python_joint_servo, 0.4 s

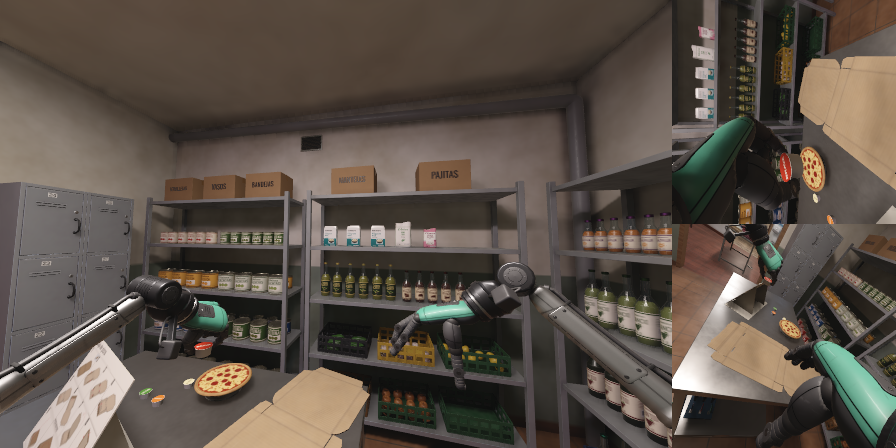R joints 59 60 -20 97 96 -85 -14, 491 -279 1250, 8 22 -97, 70 68 21, 96, tips 15 -12 123, 21 106 124, 4 106 125, -13 107 122, -28 104 102. L joints 85 27 -54 64 61 -66 -44, 709 165 1224, 54 30 -79, -48 88 0, 19, tips 15 -23 124, 15 -69 125, 6 -45 63, -10 -43 56, -22 -42 51. Torso joints 346. Base. Head -13 -6. Camera 102 -18 1483, 97 -22 7, -22 -98 1
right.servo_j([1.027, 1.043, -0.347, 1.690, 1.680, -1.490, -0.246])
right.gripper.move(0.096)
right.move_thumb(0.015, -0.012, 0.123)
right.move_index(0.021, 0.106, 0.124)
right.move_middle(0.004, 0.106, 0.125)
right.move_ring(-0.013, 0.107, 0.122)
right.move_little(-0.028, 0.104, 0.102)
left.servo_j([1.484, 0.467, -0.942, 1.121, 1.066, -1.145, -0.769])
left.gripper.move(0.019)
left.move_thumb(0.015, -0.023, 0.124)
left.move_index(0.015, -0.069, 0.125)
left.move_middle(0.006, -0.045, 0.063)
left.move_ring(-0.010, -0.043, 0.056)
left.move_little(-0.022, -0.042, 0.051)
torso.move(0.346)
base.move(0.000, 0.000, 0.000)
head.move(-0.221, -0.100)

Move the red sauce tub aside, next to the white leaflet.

right.servo_j([1.029, 1.040, -0.349, 1.684, 1.679, -1.492, -0.250])
left.servo_j([1.486, 0.462, -0.943, 1.114, 1.065, -1.143, -0.771])
left.gripper.move(0.005)
left.move_thumb(0.016, -0.034, 0.121)
left.move_index(0.016, -0.057, 0.122)
left.move_little(-0.021, -0.041, 0.052)
base.move(0.016, 0.093, -0.132)
